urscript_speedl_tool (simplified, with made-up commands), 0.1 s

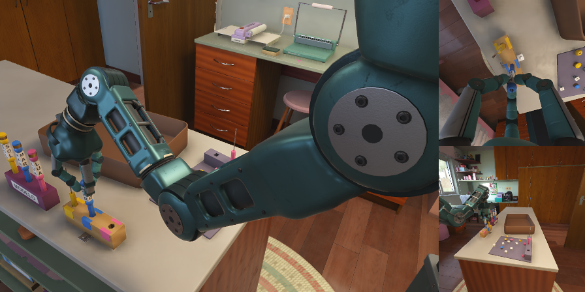R -260 474 522, 0 100 0, 99 0 11, 13, tips 0 -16 153, 12 7 152, -13 8 153. Base. Camera 614, 3 56 83, 100 -6 0

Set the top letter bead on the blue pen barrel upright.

speedl(in_tool([0.000, 0.000, 0.000, 0.00, 0.00, 0.00]), a=5)
rq_move(231)
set_thumb([0.000, -0.011, 0.011])
set_index([0.010, 0.000, 0.010])
set_middle([0.000, 0.000, 0.000])
set_base([0.000, 0.000, 0.00])
